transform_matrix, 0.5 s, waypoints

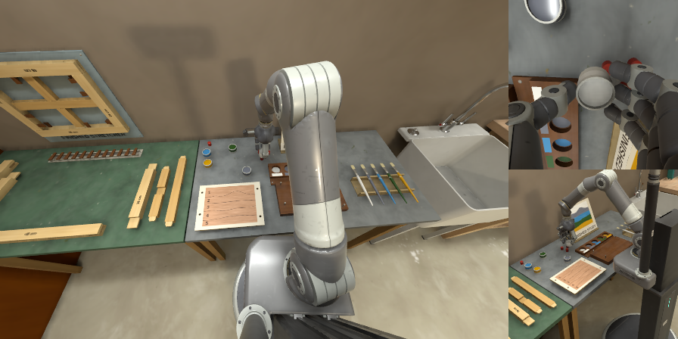R 620 120 104, 1 0 -100, 100 10 1, 43, tips 0 -32 176, 30 27 177, 0 35 179, -30 27 177. Base. Camera 13 158 777, 58 1 -81, 2 -100 0
matrix: -0.099 0.995 0.006 0.620 0.995 0.099 0.002 0.120 0.001 0.006 -1.000 0.104; gripper: 0.043; thumb: 0.000 -0.032 0.176; index: 0.030 0.027 0.177; middle: 0.000 0.035 0.179; ring: -0.030 0.027 0.177
base: 0.000 0.000 0.000

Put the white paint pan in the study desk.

matrix: -0.099 0.995 -0.002 0.559 0.995 0.099 -0.001 0.049 -0.001 -0.002 -1.000 0.077; gripper: 0.029; thumb: 0.000 -0.025 0.174; middle: 0.000 0.024 0.177
